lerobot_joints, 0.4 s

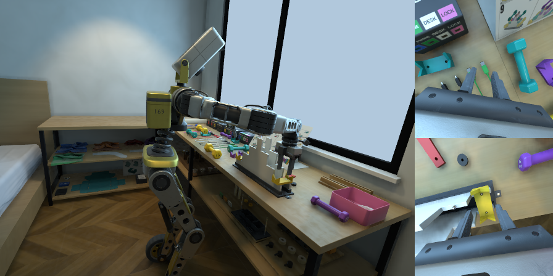R joints 84 55 -93 89 -93 83 27, 481 -309 116, -1 0 -100, 14 -99 0, 52. L joints 63 58 -66 71 -96 68 -21, 554 399 93, 29 -17 -94, -49 -87 0, 34. Torso joints 411. Base. Camera -135 -1045 471, 29 92 -25, 96 -28 8
{"right_j1.pos": 83.9, "right_j2.pos": 55.0, "right_j3.pos": -92.7, "right_j4.pos": 89.2, "right_j5.pos": -93.2, "right_j6.pos": 82.6, "right_j7.pos": 26.7, "right_grip.pos": 47, "left_j1.pos": 63.0, "left_j2.pos": 58.0, "left_j3.pos": -65.9, "left_j4.pos": 70.6, "left_j5.pos": -96.4, "left_j6.pos": 67.7, "left_j7.pos": -20.9, "left_grip.pos": 31, "t1.pos": 411.4, "forward.pos": 0.0, "left.pos": 0.0, "turn_left.pos": 0.0}

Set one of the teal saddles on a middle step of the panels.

{"right_j1.pos": 83.9, "right_j2.pos": 55.0, "right_j3.pos": -92.7, "right_j4.pos": 89.2, "right_j5.pos": -93.2, "right_j6.pos": 82.6, "right_j7.pos": 26.7, "right_grip.pos": 47, "left_j1.pos": 61.9, "left_j2.pos": 58.3, "left_j3.pos": -64.9, "left_j4.pos": 64.8, "left_j5.pos": -99.3, "left_j6.pos": 62.3, "left_j7.pos": -9.9, "left_grip.pos": 28, "t1.pos": 411.4, "forward.pos": 0.0, "left.pos": 0.0, "turn_left.pos": 0.0}
